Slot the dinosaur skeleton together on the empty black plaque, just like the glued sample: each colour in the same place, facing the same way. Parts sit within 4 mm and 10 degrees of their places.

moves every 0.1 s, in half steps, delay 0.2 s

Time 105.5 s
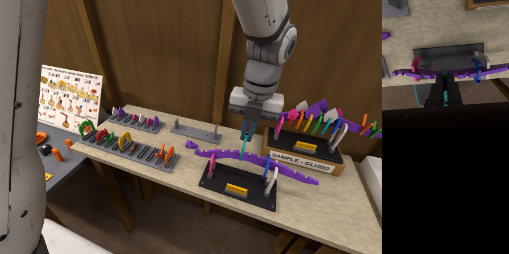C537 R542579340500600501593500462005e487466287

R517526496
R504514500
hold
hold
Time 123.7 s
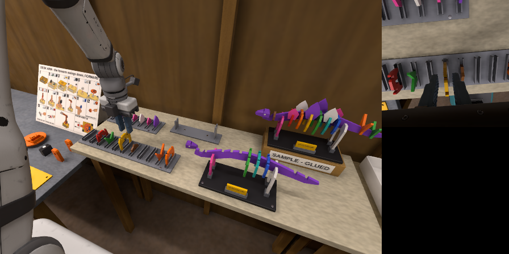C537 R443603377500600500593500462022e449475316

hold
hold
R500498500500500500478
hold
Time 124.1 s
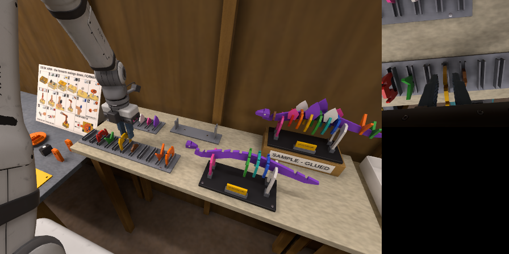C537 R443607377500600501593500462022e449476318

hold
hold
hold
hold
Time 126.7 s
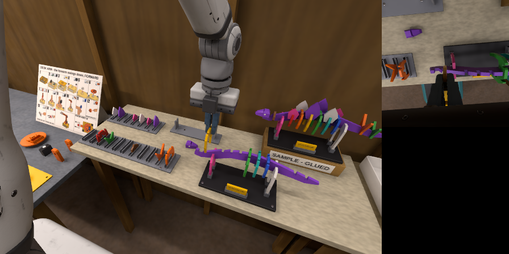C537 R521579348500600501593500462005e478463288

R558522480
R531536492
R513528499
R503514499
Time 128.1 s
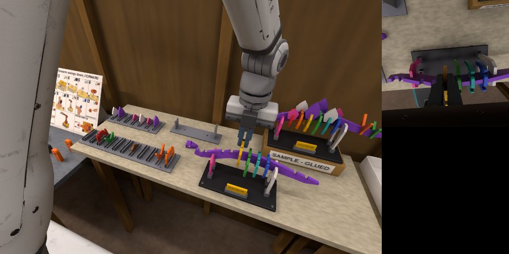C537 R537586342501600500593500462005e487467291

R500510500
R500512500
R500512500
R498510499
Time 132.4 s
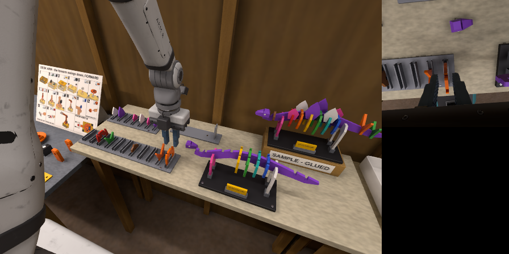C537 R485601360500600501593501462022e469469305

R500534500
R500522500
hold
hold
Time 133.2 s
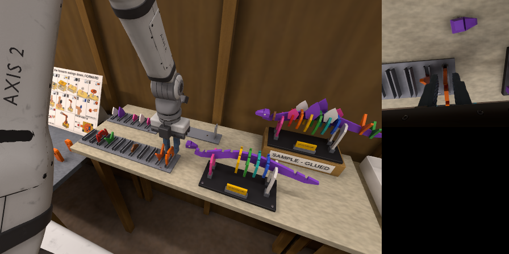C537 R485609360500600501593500462022e470472310

hold
hold
hold
hold
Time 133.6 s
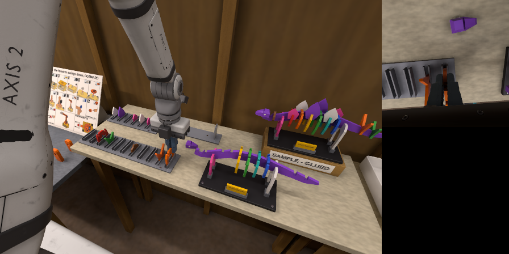C537 R485609360500600501593500462005e470472310

R500480500
R500456500
R499432497
R502418497
R510416495
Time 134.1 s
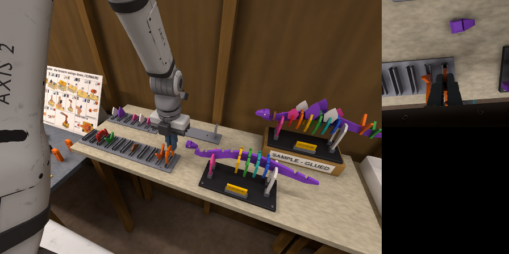C537 R485603360500600501593500462005e469469304

R525422490
R549444484
R571466474
R588486471
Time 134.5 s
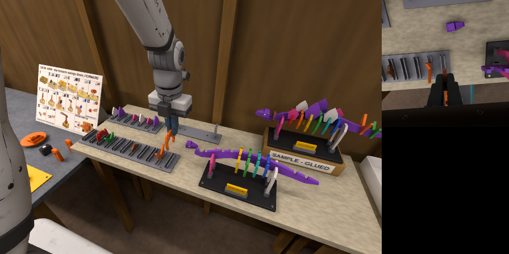C537 R489585359500600501593500462005e467463293

R594494468
R597496467
R598496465
R595498466498500499500
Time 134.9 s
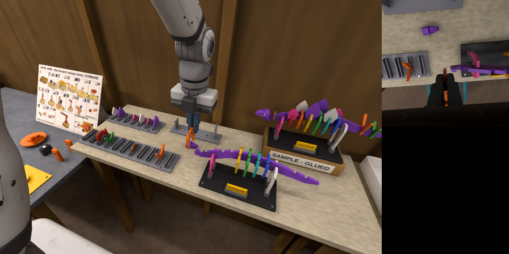C537 R505582353500600501593501462005e472463290

R588502471
R566512478
R542520486
R519518493
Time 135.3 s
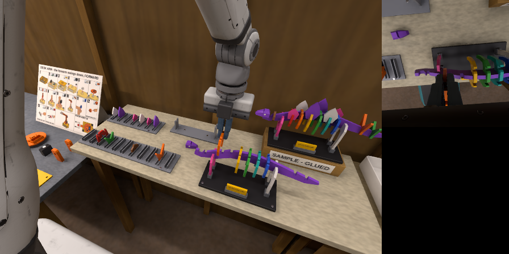C537 R527582346500600501593500462005e482465290

R506512499
hold
hold
hold
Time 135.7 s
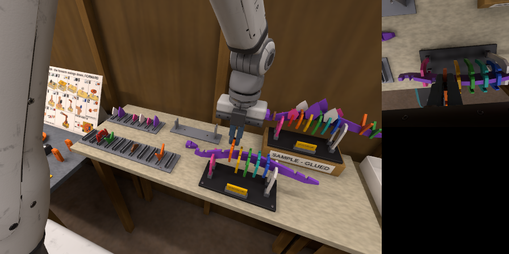C537 R531586344500600500593500462005e484466291

hold
R500504500
R500508500
R500510500
R500510500
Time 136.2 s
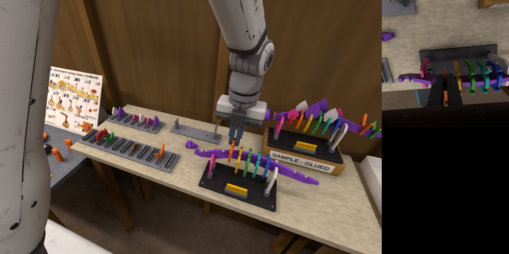C537 R531587345500600500593500462005e485467291

R498512499
R498512499
R500510500
R500510500
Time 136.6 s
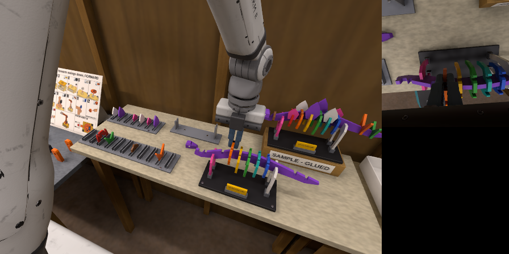C537 R531589345500600500593500462005e486467292

R500512500
R500512500
R500510500
R500510500
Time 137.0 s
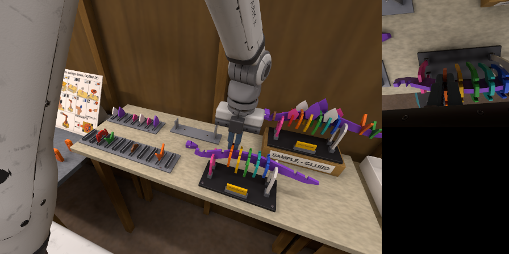C537 R531592345500600500593500462005e487468294

R500508500
R500504500
hold
hold
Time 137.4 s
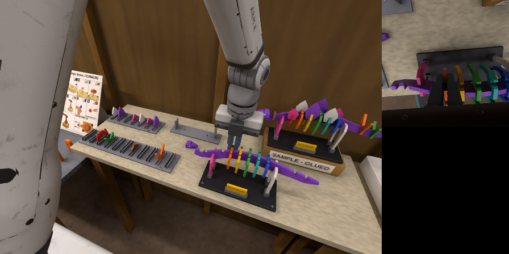C537 R531593345500600500593500462005e488469295

R500500500500500500514
R500500500500500500508
hold
hold
hold
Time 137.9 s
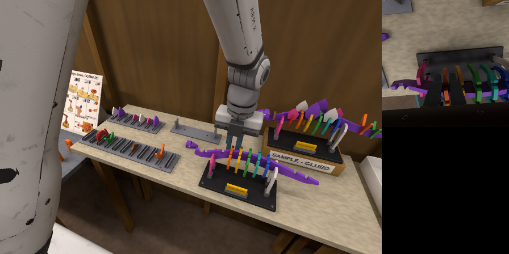C537 R531593345500600500593500462019e488469295

hold
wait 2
R500470500
R497440501500500500509
R489424502
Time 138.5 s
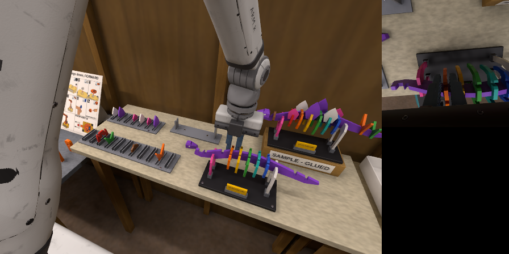C537 R531593345500600500593500462013e487468293

R479428508
R455454519
R429482526
R410506533
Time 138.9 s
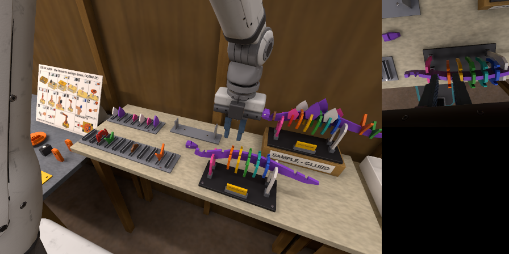C537 R528578346501600501592500462022e479463288

R403518537
R400522538
R400522538
R400522538
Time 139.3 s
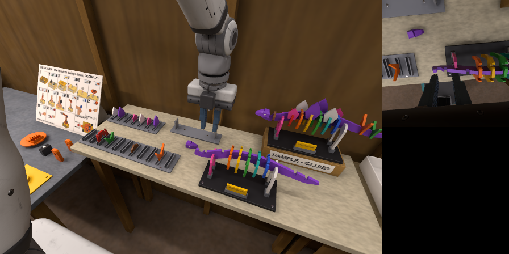C537 R508579353501600500593499462022e472463290

R398522537
R397522539
R399522540
R400522538
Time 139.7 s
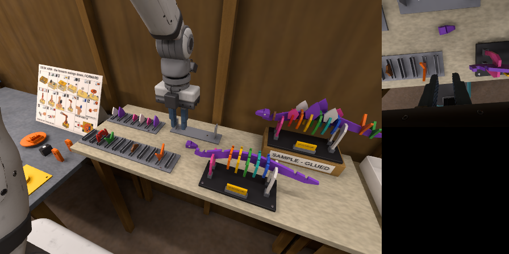C537 R487584361501600500593499462022e465464295

R400524538
R399522540
R399522540
R399522540
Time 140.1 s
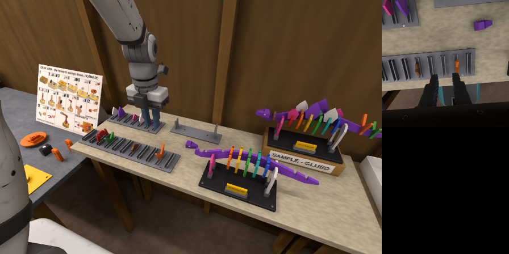C537 R467588368501600500593500462022e459466301

R399522540
R399522540
R400522538
R400524538
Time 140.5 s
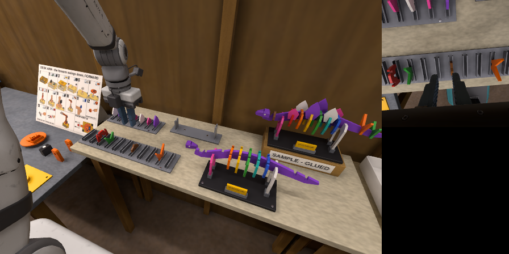C537 R443594378500600500593500462022e448472311

R405526537
R427532529
R455534519
R480524509
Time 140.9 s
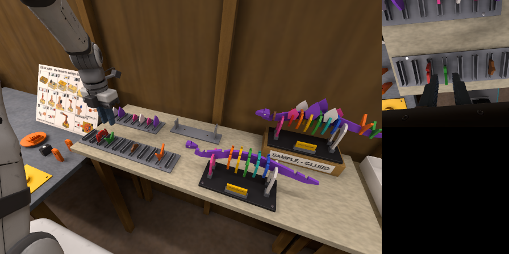C537 R422599385500600500593500462022e438479319

R493512503
hold
hold
hold
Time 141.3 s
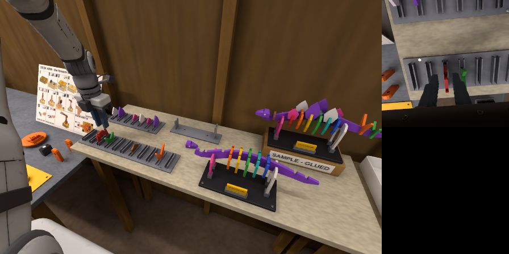C537 R418603387500600500593500462022e436481321

R502512501
R502526501
R500534500
R500532500
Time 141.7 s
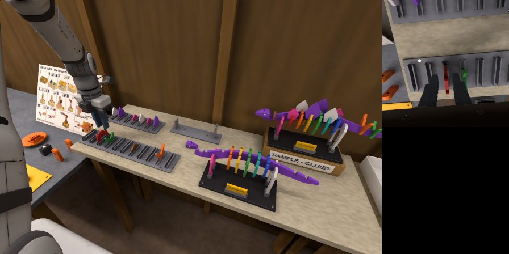C537 R418606387500600500593500462022e436482323

R501520498
hold
hold
R500498500502500501478
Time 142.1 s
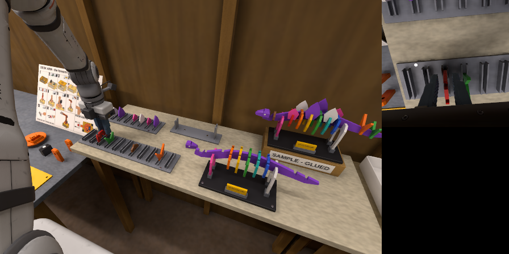C537 R418611387500600500593500462022e436485325

hold
R500500500500500500500
hold
hold
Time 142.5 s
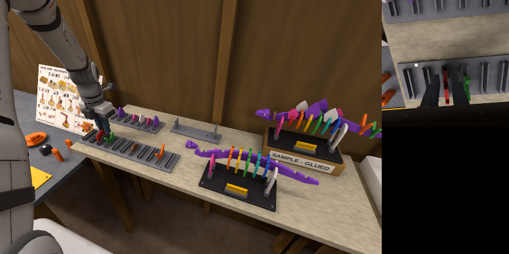C537 R418611387499600501593501462009e436484325

hold
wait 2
R500476500
R503452499
R512432496
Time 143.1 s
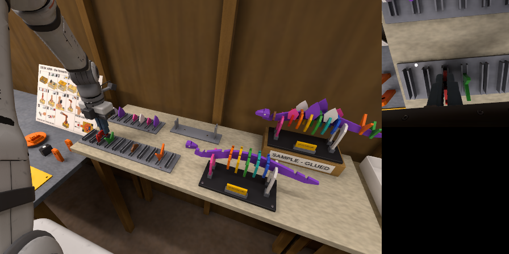C537 R418610387499600501593501462005e436484324

R526428488
R555442478
R580462468
R597478463
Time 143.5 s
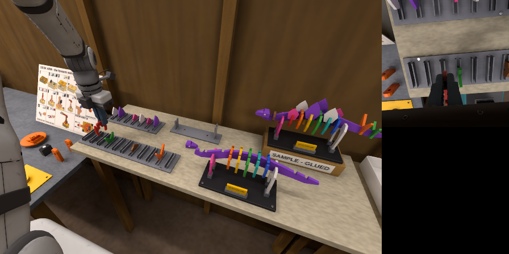C537 R422596386499600501593501462005e441476316

R603486461
R606488461
R606488461
R605488458
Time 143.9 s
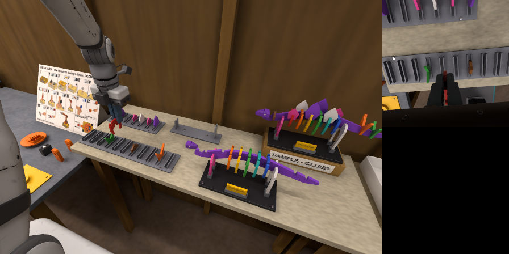C537 R443592378499600501593501462005e451469308

R605488458
R604488460
R606488461
R606488461
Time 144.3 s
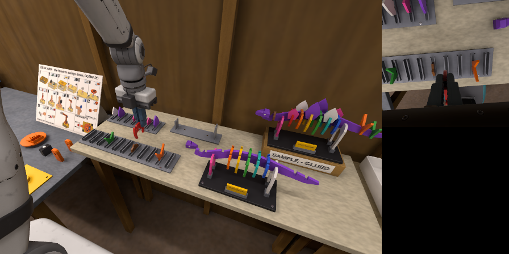C537 R466589369499600501593501462005e460466301

R606488461498500499500
R606488461
R606488461
R606488461
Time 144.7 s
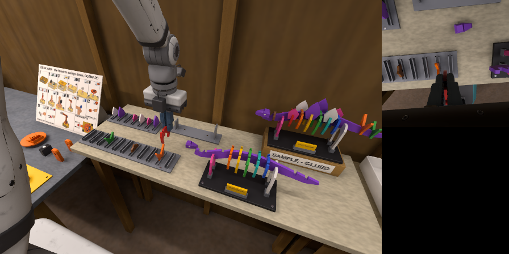C537 R489587361499600501593501462005e468464295

R606488461
R603490461
R597496463
R577508473
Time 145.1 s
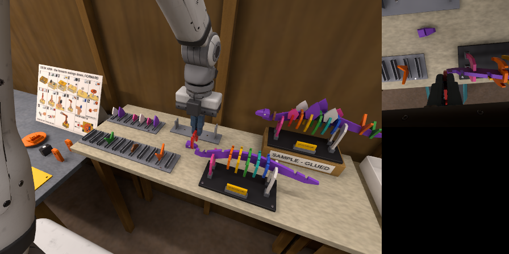C537 R511584352499600501593501462005e476464291

R549518484
R523516493
R508510498
hold
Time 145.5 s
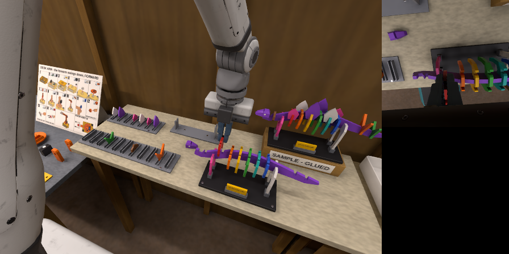C537 R525586347500600500593500462005e482466292

R499502502
hold
hold
hold
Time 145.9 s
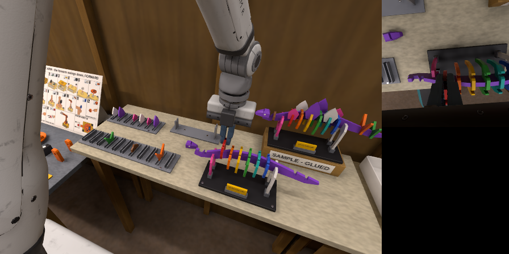C537 R526587347500600500593500462005e483466292

R500504500
R500508500
R500510500
R500510500
R500512500
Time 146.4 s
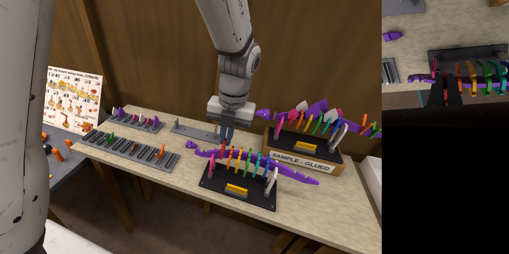C537 R526588347500600500593500462005e483467293

R500512500
R500510500
R500510500
R500510500
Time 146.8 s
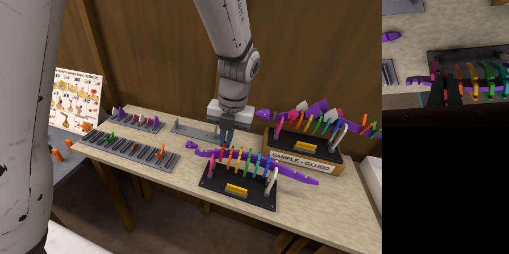C537 R526591347500600500593500462005e484468294

R500512500
R500512500
R500512500
R498508499
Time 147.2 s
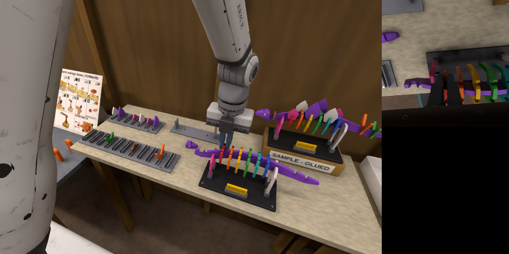C537 R526593347500600500593500462005e485468295

hold
R500500500
hold
hold
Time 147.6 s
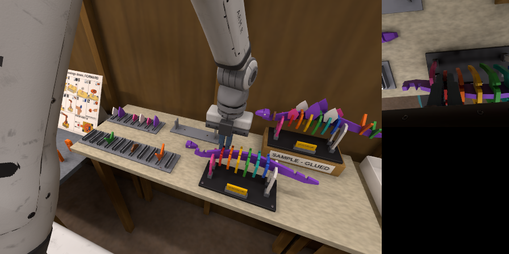C537 R525595347500600500593500462005e486469296

R500500500500500500514
R500500500500500500508
hold
hold
hold
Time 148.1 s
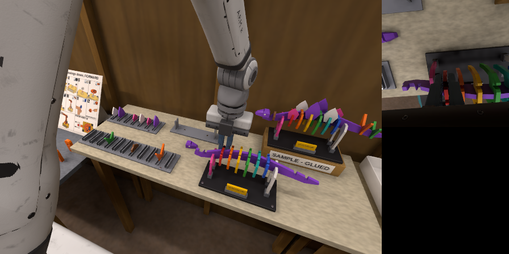C537 R526595347500600500593500462013e486469296

hold
R500472500
R498442499
R492426502
R482430505500500500509
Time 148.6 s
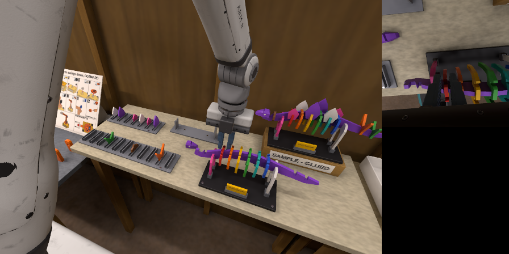C537 R526589347500600500593500462013e483467293

R463456514
R439486521
R420514529
R409528534
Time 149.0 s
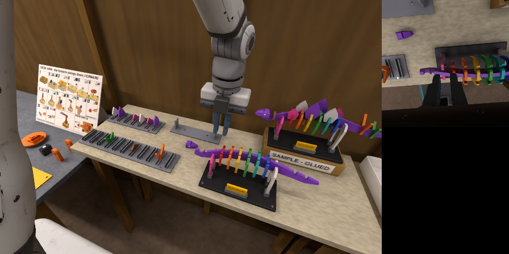C537 R518579350500600500593500462022e476463289

R405536534
R405536534
R405536534
R406534535
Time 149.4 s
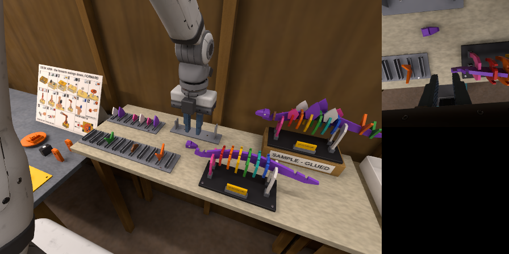C537 R498586357500600500592500462022e470464294

R406534535
R405536534
R405536534
R405536534
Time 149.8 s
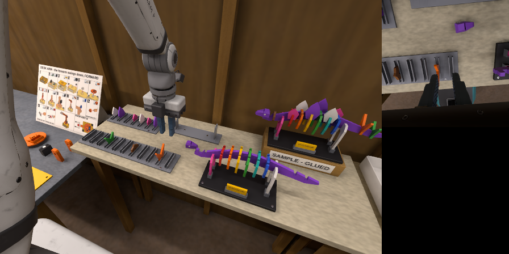C537 R477594364500600500593500462022e464467302

R406536535
R413538532
R434540525
R459538516
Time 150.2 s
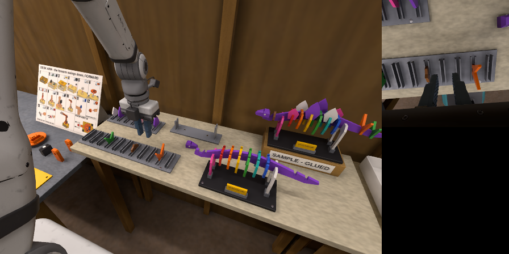C537 R457602371500600500592500462022e456472311

R481526507
R494512501
R500502500
hold
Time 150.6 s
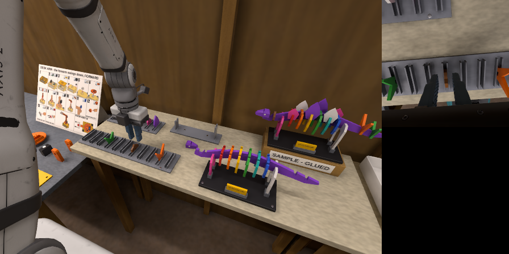C537 R451607374500600500592501462022e453475316

hold
R500514500
R500528500
R500536500
R500534500
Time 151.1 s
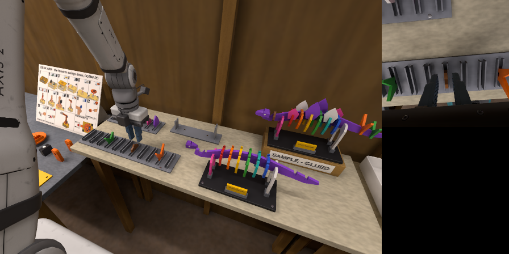C537 R452608373499600500592501462022e453476317

R501520498
R500506500
hold
R500500500500500500478
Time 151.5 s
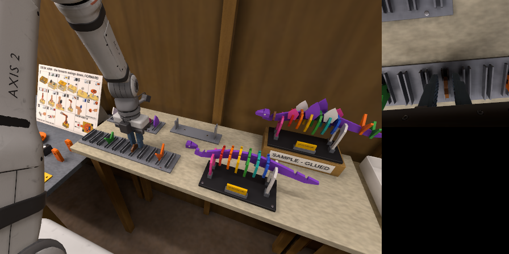C537 R452615374499600500592501462022e453479321

hold
hold
hold
hold
hold
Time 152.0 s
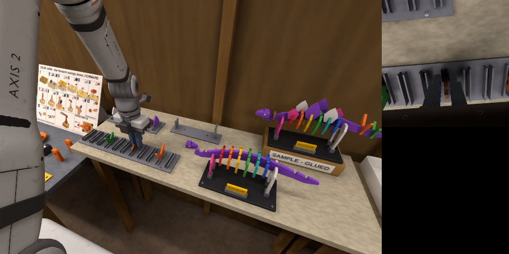C537 R452615374499600500592501462006e453479321

hold
hold
R503472499
R509444496
R528430489
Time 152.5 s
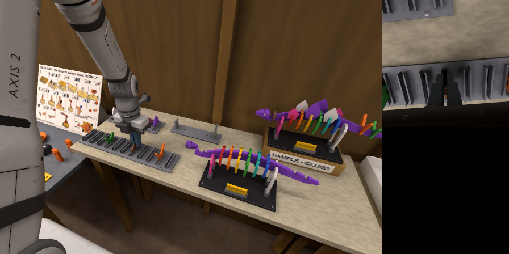C537 R452613374499600500592501462005e453478320

R551436480
R574450474
R590464467
R596472464
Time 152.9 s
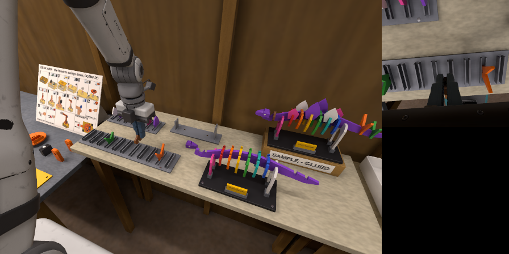C537 R462600370499600501593501462005e458470309

R598476465
R598476465
R598474465
R597474463
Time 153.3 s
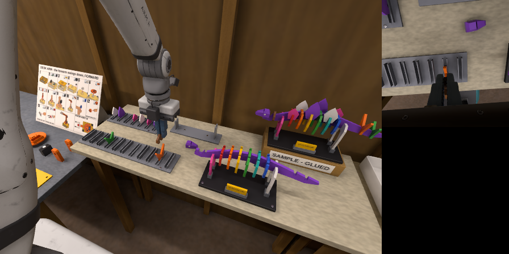C537 R483594363499600501592501462005e467467302

R596476464
R595478466
R589482469
R566498478
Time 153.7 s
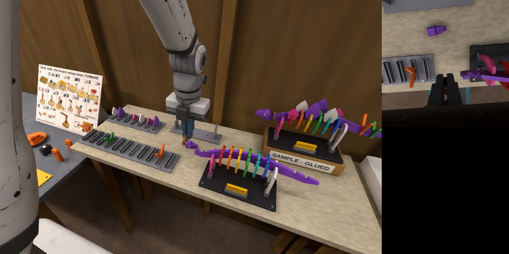C537 R504589355499600501592501462005e474465295

R540512485
R519516493
R506510499
R500504500
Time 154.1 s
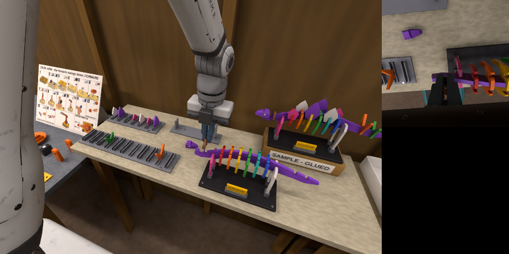C537 R514590351500600500593500462005e479466295

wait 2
R500500500
R500504500
R500508500
R500510500
